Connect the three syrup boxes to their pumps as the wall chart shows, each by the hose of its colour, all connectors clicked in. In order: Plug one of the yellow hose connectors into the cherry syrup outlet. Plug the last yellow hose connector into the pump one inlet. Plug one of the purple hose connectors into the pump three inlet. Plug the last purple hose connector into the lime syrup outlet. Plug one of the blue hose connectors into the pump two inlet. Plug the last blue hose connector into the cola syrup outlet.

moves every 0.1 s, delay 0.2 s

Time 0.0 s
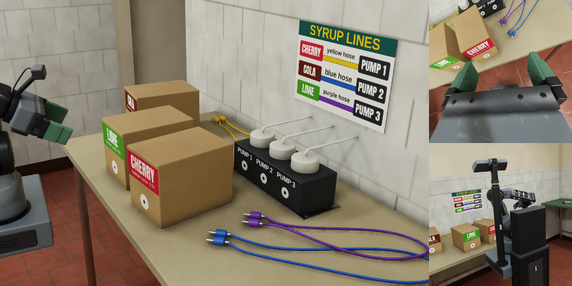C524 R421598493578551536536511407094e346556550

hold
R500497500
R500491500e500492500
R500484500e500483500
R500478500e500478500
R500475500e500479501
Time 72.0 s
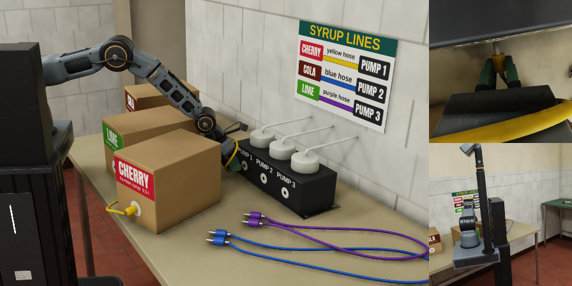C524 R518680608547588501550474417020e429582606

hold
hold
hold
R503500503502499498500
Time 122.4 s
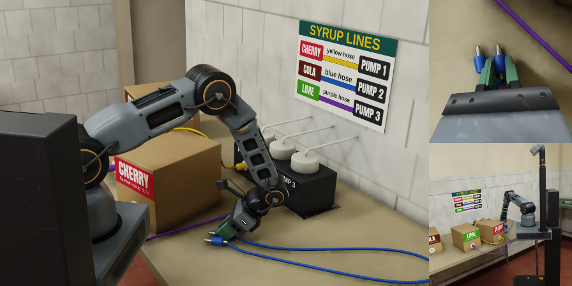C524 R507688525435575510516500599020e500578501

R503480500
R503479499
R503483499
R502491500
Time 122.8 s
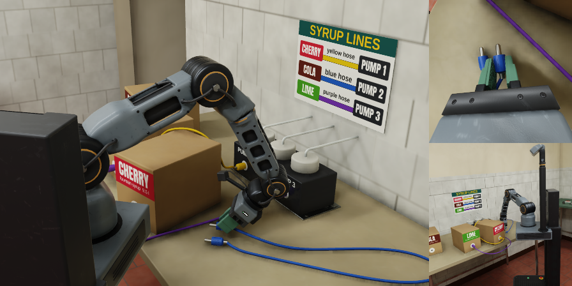C524 R509680525435575511516500599020e498572499

hold
R500500500
hold
hold
hold
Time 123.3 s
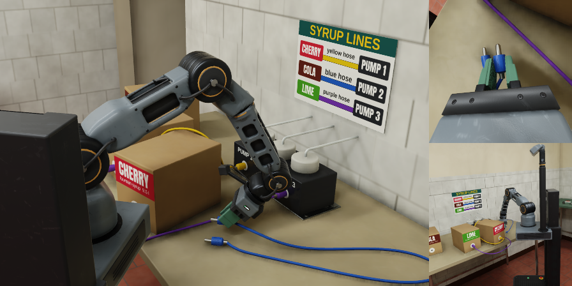C524 R509677525435575511516500599020e497571499

hold
R500493504501503499500
R501485509501507498500
R502477514502511497500
R502471519504514497500
R502464525505518497500
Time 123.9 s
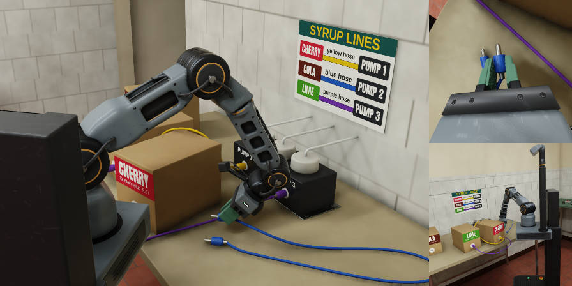C524 R509675526437576514521499598020e496568498

R502458529506521498500
R503457532507522499500
R504460534507522501500
R507465534507523502500
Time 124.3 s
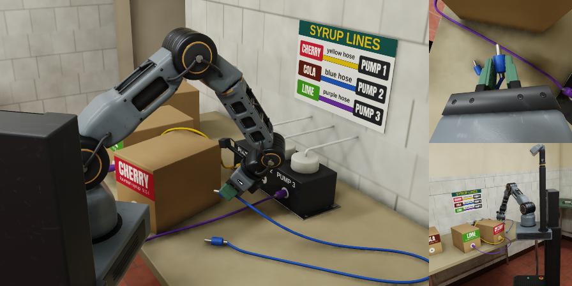C524 R511657538448577538549490587020e486553495

R509469532508523503500
R509475530508523505500
R509480528507522507500
R509486525506522508500
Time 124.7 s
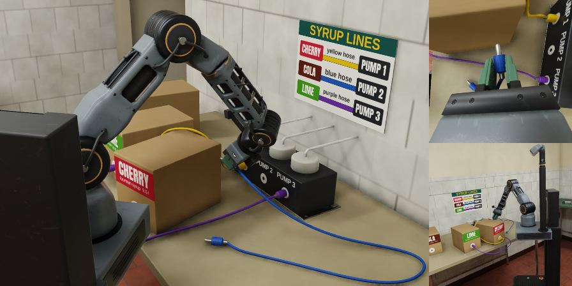C524 R514643552463570561575484564020e480547495

R509491522505522509500
R508496519504522510500
R507500516503522510500
R507503513503521511500
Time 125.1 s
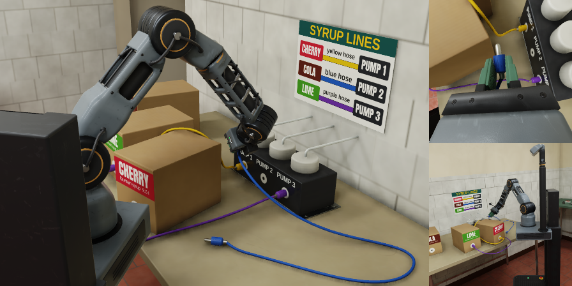C524 R518638562476562575591489539020e478546495

R508505511502521511500
R508507510502521512500
R508508509502521512500
R508509507501521512500
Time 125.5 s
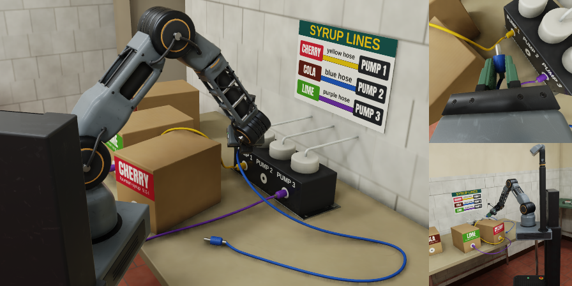C524 R522639568493556583600506504020e478547498

R508510505501521512500
R508511504502520513500
R509513504502520513500
R509515505502520513500
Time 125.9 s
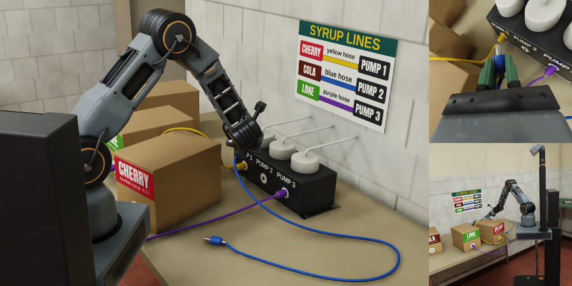C524 R525643571510553584594524474020e478549501

R507517507502520514500
R506522510503519514500
R505526513503518514500
R504529515503517513500
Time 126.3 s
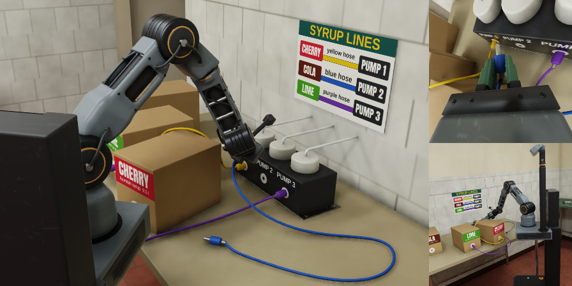C524 R529650574523554581575543450020e480554506

R503530516504516512500
R502529514503513511500
R502526511503511509500
R501520507502508506500
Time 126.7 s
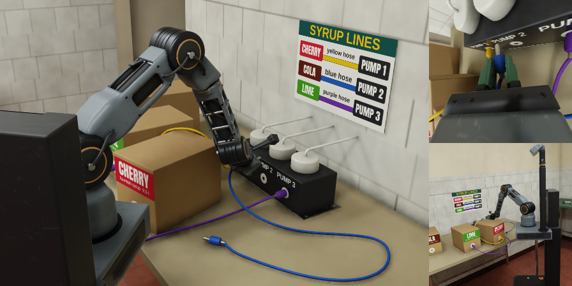C524 R530663580532554578552559438020e483563514

R501514504501506504500
R501507501
R500503500
hold
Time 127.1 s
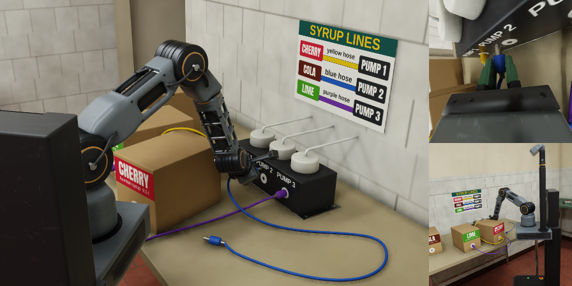C524 R531671583536555575539564434020e484569517

hold
hold
hold
R500504501500499501500
R501510502499499502500
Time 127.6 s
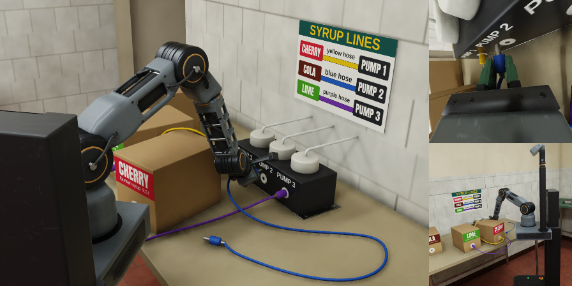C524 R531671583536555575539564434020e484569517

R501514502499498502500
R501514501499498502500
R501512501499498502500
R501509502499499502500
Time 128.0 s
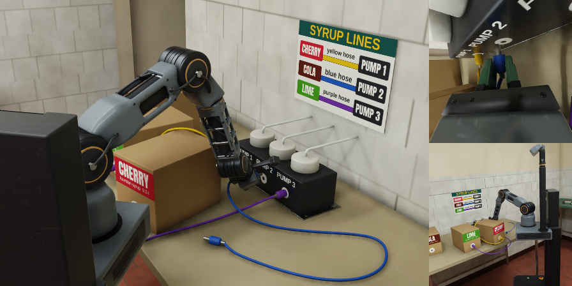C524 R532676584532557575539564434020e486573518

R502505502
R503502502
R504500502
R505499503
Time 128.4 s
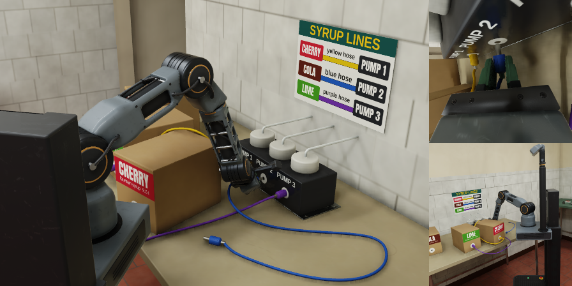C524 R532679584531558575539564434020e487575519

R505499503
R504500503
hold
hold
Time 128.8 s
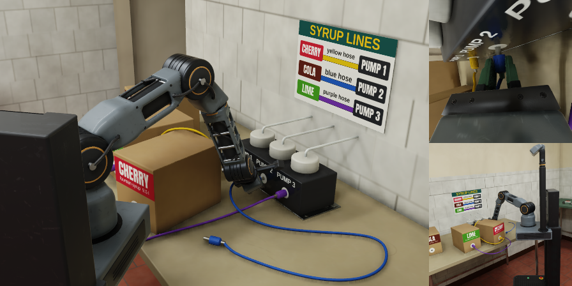C524 R534679585531559575539564434020e487576519

R501499501
hold
R502499502
R504499503
R506499505
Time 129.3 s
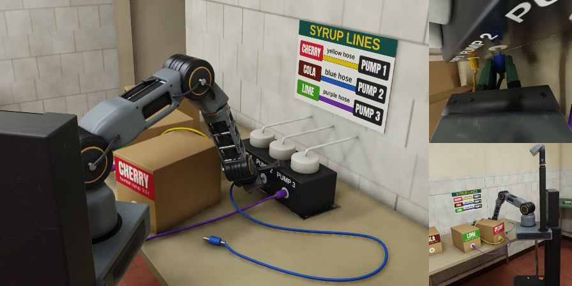C524 R534679585530559575539564434020e487576519

R508499506
R509499506
R510499507
R510499507
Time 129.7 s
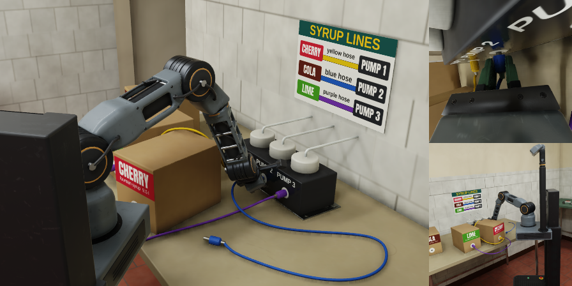C524 R536679586530559575539564434020e488577519

R508499506
hold
R505499504
R502499502
